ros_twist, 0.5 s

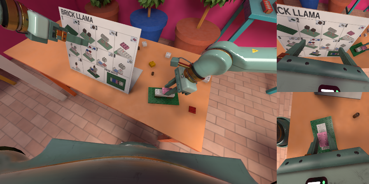R 434 -113 73, -1 41 -91, 100 2 0, 31. L 520 273 251, 61 -35 -71, -50 -86 0, 110. Base. Camera 206 6 452, 47 4 -88, 9 -100 0

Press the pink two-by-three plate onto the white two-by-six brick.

right_twist: {linear: {x: 0.002, y: -0.001, z: -0.027}, angular: {x: 0.00, y: 0.00, z: -0.02}}
right_gripper: {position: 0.000}
left_twist: {linear: {x: 0.000, y: 0.000, z: 0.000}, angular: {x: 0.00, y: 0.00, z: 0.00}}
left_gripper: {position: 0.110}
cmd_vel: {linear: {x: 0.000, y: 0.000}, angular: {z: 0.000}}
